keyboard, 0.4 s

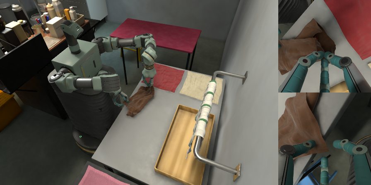R -150 995 841, 53 82 -24, -75 58 33, 46, tips 0 -32 147, 27 15 146, -26 15 147. L 34 889 910, 0 100 0, 58 0 82, 0, tips 0 7 149, 8 -4 149, -8 -4 150. Base. Camera 1769, -3 73 68, 100 4 0

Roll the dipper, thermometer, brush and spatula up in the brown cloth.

R> d3 r4 s3 x18 thumb 0 6 -1 index -6 -4 -3 middle 7 -4 -3 L> z10
